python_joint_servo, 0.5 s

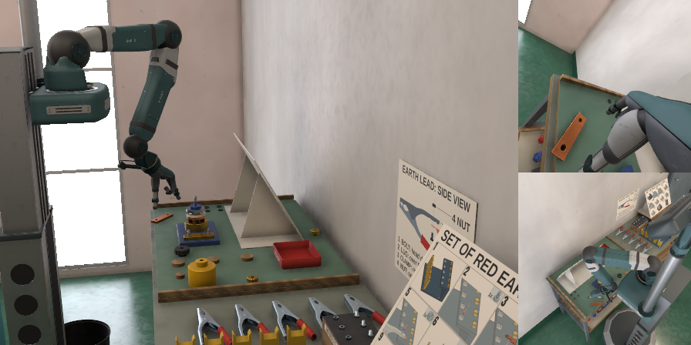R joints -36 79 130 -68 -11, 311 193 80, 10 -7 -99, 71 71 2, 69, tips 15 -10 124, 15 104 124, 6 44 74. Torso joints 903. Base. Camera 236 -1801 685, 18 95 -25, 98 -19 -1
arm.servo_j([-0.630, 1.380, 2.272, -1.184, -0.196])
arm.gripper.move(0.069)
arm.move_thumb(0.015, -0.010, 0.124)
arm.move_index(0.015, 0.104, 0.124)
arm.move_middle(0.006, 0.044, 0.074)
torso.move(0.903)
base.move(0.000, 0.000, 0.000)

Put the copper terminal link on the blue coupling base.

arm.servo_j([-0.709, 1.455, 2.209, -1.188, -0.183])
arm.move_index(0.015, 0.103, 0.124)
arm.move_middle(0.005, 0.044, 0.074)
